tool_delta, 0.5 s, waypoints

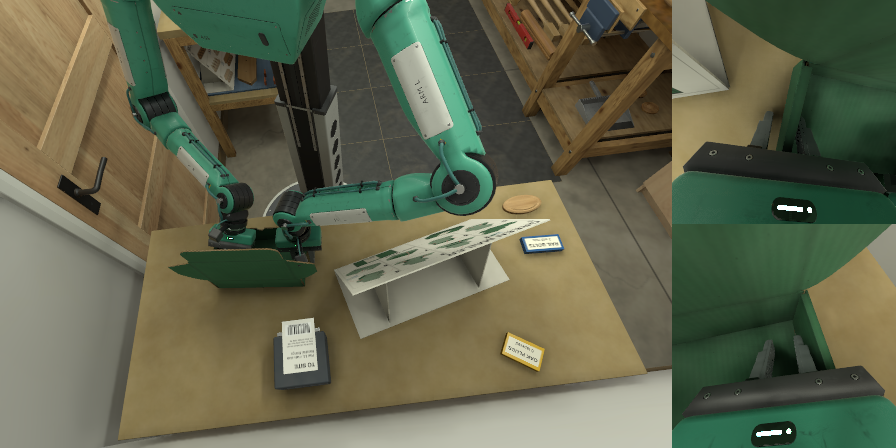R -342 854 313, -22 74 -63, -98 -19 11, 29. L -140 856 340, 0 99 -16, -100 0 -3, 32. Base. Camera 876, -5 89 46, 100 6 0

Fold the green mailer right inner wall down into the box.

R515497436525464497503 L510497435500500499500 B500500500
